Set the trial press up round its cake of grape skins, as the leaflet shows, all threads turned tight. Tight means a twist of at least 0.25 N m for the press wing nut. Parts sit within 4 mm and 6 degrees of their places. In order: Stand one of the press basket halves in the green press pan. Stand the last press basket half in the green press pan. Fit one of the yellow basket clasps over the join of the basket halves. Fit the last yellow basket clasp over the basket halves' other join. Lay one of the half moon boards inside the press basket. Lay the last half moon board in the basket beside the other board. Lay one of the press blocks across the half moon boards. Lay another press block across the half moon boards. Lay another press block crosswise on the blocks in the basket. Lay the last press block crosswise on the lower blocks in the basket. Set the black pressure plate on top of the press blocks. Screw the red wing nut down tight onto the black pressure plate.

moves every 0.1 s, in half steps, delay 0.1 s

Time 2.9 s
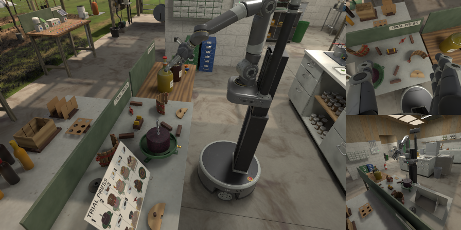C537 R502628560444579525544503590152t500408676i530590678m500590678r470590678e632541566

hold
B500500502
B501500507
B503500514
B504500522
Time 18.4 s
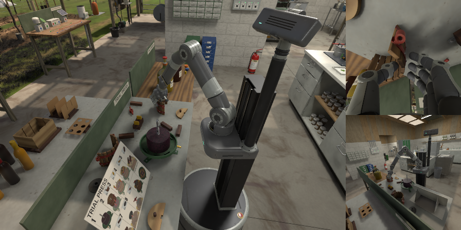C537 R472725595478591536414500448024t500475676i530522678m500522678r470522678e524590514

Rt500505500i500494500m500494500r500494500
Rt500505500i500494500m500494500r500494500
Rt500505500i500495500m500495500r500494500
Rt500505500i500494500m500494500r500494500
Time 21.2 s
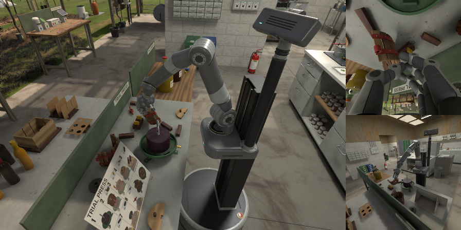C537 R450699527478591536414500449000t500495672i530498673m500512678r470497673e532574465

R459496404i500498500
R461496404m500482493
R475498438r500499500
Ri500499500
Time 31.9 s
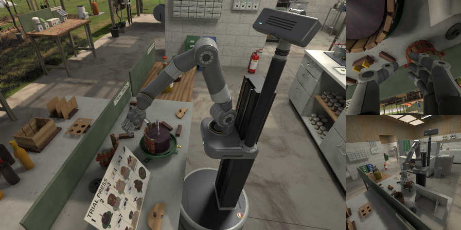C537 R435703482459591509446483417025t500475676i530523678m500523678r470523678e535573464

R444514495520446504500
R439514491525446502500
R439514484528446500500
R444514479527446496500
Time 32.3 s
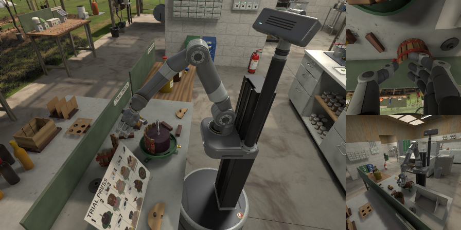C537 R423706481453588504483496401025t500475676i530523678m500523678r470523678e527577471

R448512475528448490500
R452512470528452483500
R458510464529454475500
R466510461527456470500e446542468
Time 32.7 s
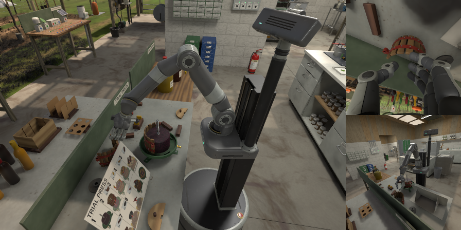C537 R411709476458591505524517404025t500475676i530523678m500523678r470523678e516583470

R471508458525460465500
R479506457523462460500
R487506456520464456500
R496506457518466455500
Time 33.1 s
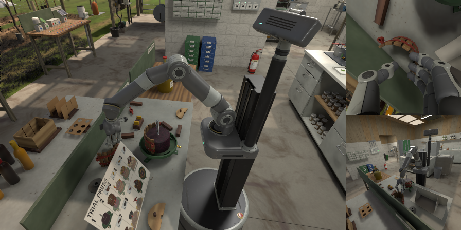C537 R405711467481597514558522422025t500475676i530523678m500523678r470523678e504594463

R499508459513466456500
R502508464510470459500
R503508475508480469500
R504506484504488478500
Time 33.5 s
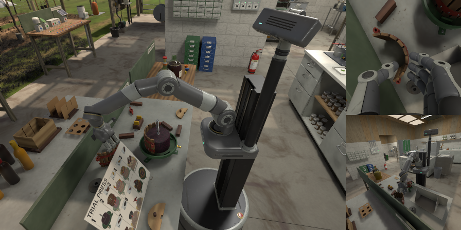C537 R405712458508597523581507442025t500475676i530523678m500523678r470523678e491611457

hold
hold
R502500501
hold
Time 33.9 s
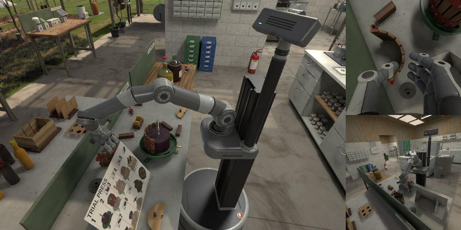C537 R406713456516595526585500447025t500475676i530523678m500523678r470523678e488617454

R501506503
R501520507
R504534510
R506542511
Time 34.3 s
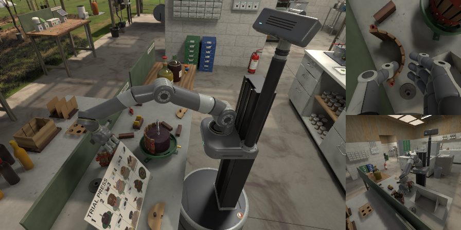C537 R406715457516595526584500446025t500475676i530523678m500523678r470523678e487618455

R506542511
R507536509
R506526507
hold
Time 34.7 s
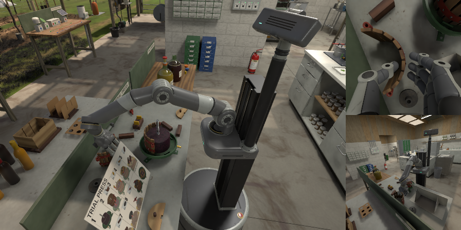C537 R408724459516595526584500446025t500475676i530523678m500523678r470523678e486619456

hold
hold
R499500502
hold
hold
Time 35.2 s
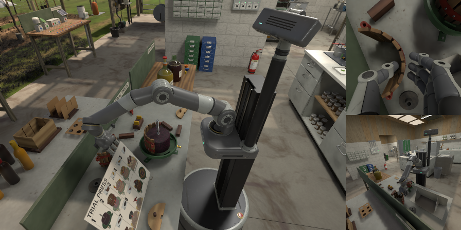C537 R408725460516595526584500446025t500475676i530523678m500523678r470523678e486620456

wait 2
Rt500505500i500495500m500495500r500495500
hold
Rt500505500i500495500m500495500r500495500
Rt500505500i500495500m500495500r500494500
Rt500505500i500495500m500495500r500495500
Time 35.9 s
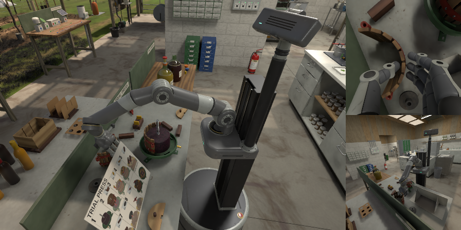C537 R408725460516595526584500446016t500479676i530519678m500518678r470518678e486620456

Rt500505500i500495500m500495500r500494500
Rt500505500i500495500m500495500r500494500
Rt500499500i500495500m500495500r500494500
Rt500499500i500495500m500499500r500495500
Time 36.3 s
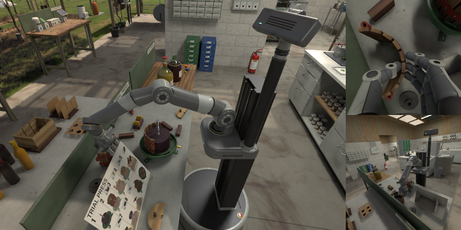C537 R408725460516595526584500446006t500484676i530513678m500513678r470512678e486620456

Rt500503499i500499500m500498499r500498499
R499500502t500514494i500495497m500493497r500494497
Rt500523489i500491495m500488495r500490495
R499490502t500526486i500488494m500485493r500487493
R500468500t500525487r500487494
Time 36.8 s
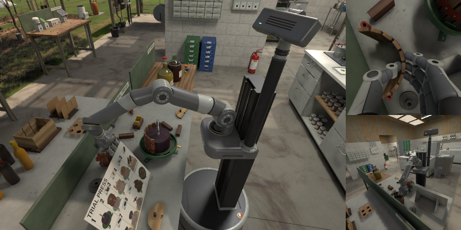C537 R408725460516595526584500446002t500486675i530509677m500511678r470509678e486620456

R502438501
R504410501m500486494
R508394501
R514388502
